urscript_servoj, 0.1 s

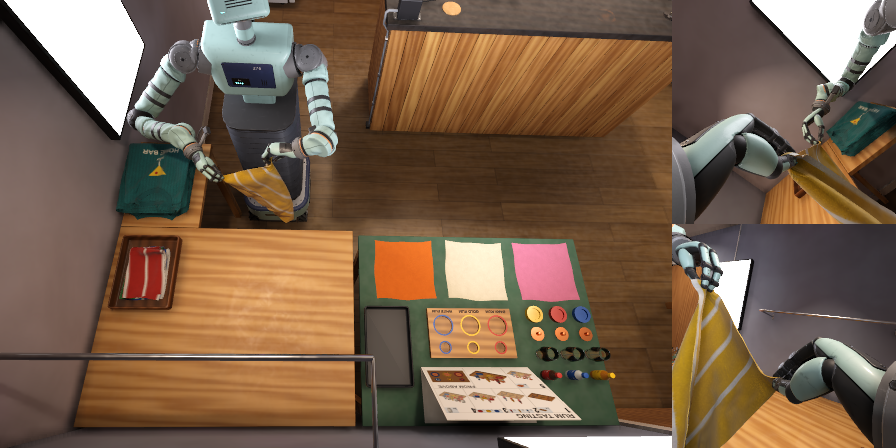R joints 39 48 -29 124 44 -48 83, 500 -68 351, 33 73 -60, 84 6 54, 0, tips 13 37 102, 17 46 104, 3 45 103. L joints 69 23 12 83 137 -138 21, 502 120 476, 3 -45 -89, -7 89 -45, 0, tips 13 -36 103, 17 -46 105, 4 -43 103. Torso joints 315. Base. Camera 1122 290 1495, -37 4 -93, -1 100 4
servoj([0.6816, 0.8402, -0.5104, 2.1667, 0.7601, -0.8384, 1.4519]) # right
rq_move(255) # right
set_thumb([0.013, 0.037, 0.102]) # right
set_index([0.017, 0.046, 0.104]) # right
set_middle([0.003, 0.045, 0.103]) # right
servoj([1.1959, 0.3977, 0.2043, 1.4501, 2.3906, -2.3999, 0.3640]) # left
rq_move(255) # left
set_thumb([0.013, -0.036, 0.103]) # left
set_index([0.017, -0.046, 0.105]) # left
set_middle([0.004, -0.043, 0.103]) # left
set_torso([0.315])
set_base([0.000, 0.000, 0.0000])

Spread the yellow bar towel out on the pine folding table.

servoj([0.7563, 0.9053, -0.5096, 2.1741, 0.8900, -0.9241, 1.4953]) # right
set_thumb([0.015, 0.047, 0.098]) # right
set_index([0.016, 0.037, 0.100]) # right
set_middle([0.004, 0.043, 0.103]) # right
servoj([1.1993, 0.4085, 0.1971, 1.4244, 2.4243, -2.4113, 0.3472]) # left
rq_move(254) # left
set_thumb([0.015, -0.050, 0.097]) # left
set_index([0.017, -0.035, 0.101]) # left
set_middle([0.004, -0.041, 0.102]) # left
